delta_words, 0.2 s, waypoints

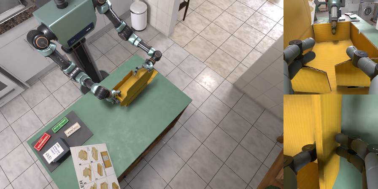R -196 1211 514, 32 92 22, -58 37 -73, 18, tips 0 -20 145, 12 15 145, -12 15 145. L -39 1168 684, -65 5 -76, -75 14 65, 50, tips 0 34 146, 12 -33 147, -12 -33 146. Base. Camera 1251, -1 91 41, 100 1 0

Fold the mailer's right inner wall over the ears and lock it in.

R right 1 down 2 near 3 tipaway 0 close 15t500520492i500490496m500491497 L left 1 up 23 near 4 tipaway 1 tipleft 1 open 1t500500500i500500500m500498500 B500500500
